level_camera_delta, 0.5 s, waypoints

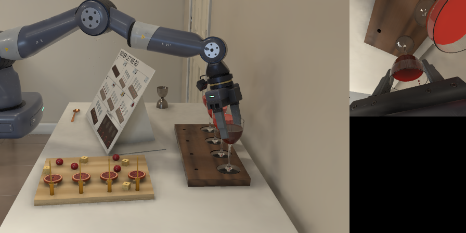R 167 388 1089, 26 95 -19, 59 0 81, 68. Base. Camera 1348, 1 31 95, 100 -3 0

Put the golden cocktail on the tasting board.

R500504500501500500520 B500500500
